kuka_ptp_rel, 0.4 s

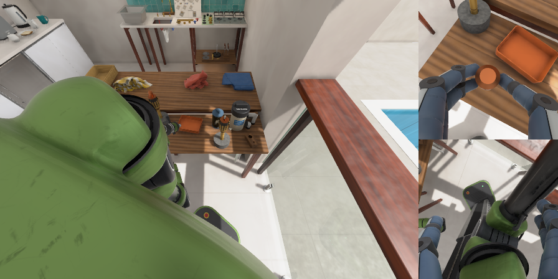R joints 51 98 131 -37 106 37, 204 -263 1593, 7 -2 -100, -32 -95 0, 126, tips 0 -75 146, 12 74 147, -12 74 147. L joints 61 -6 108 43 -69 72, 377 614 959, 30 57 -77, 88 -47 0, 24, tips 0 21 145, 12 -20 146, -12 -20 146. Torso joints 730. Base. Head 40 57. Camera 86 44 1722, 42 35 -84, 64 -77 0

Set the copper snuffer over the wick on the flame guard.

L: PTP_REL {A1 -9.68, A2 0.98, A3 6.83, A4 -1.62, A5 -5.76, A6 5.15}
L: GRIP(9.4)
